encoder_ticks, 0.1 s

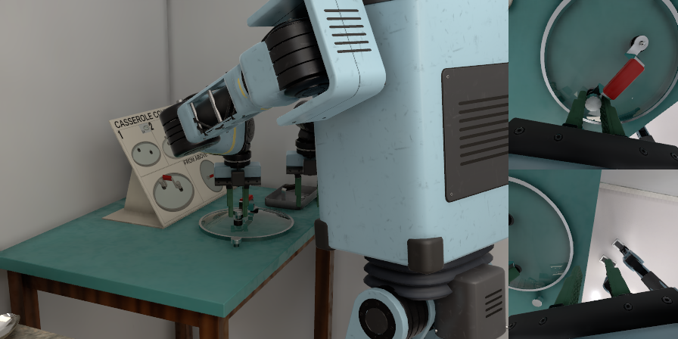R joints 56 29 -71 109 55 -98 -67, 361 -109 83, 1 -1 -100, -66 -75 0, 38. L joints 70 7 -83 66 65 -81 24, 482 15 51, 1 -1 -100, -58 -82 1, 23. Torso joints 519. Base. Camera -700 906 528, 76 -60 -24, -62 -78 0
2681,2381,1240,3289,2669,935,1281,38,2849,2128,1098,2797,2784,1121,2320,23,519,0,0,2048

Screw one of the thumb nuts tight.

2680,2380,1240,3288,2669,936,1280,38,2874,2128,1053,2795,2821,1145,2015,18,520,0,0,2048
